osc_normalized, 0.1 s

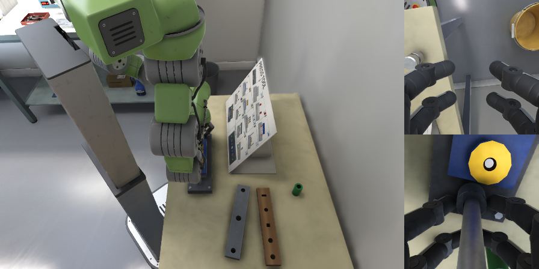R 254 -16 50, 4 8 -100, -91 42 0, 29, tips 18 -22 147, 18 23 147, -18 8 142, -18 -8 142. L 451 278 150, 0 0 -100, 75 66 0, 33, tips 19 25 147, 18 -24 146, -18 -24 147, -18 24 146. Base. Camera -167 -625 927, 37 52 -77, 78 -63 -5

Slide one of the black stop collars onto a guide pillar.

[0.000, 0.000, 0.000, 0.000, 0.000, 0.000, 0.37, 0.000, -0.010, 0.006, 0.000, 0.009, 0.006, 0.000, 0.041, 0.012, 0.000, -0.035, 0.012, 0.000, 0.000, 0.000, 0.000, 0.000, 0.000, 0.48, 0.000, 0.000, 0.000, 0.000, 0.000, 0.000, 0.000, 0.000, 0.000, 0.000, 0.000, 0.000, 0.000, 0.000, 0.000]
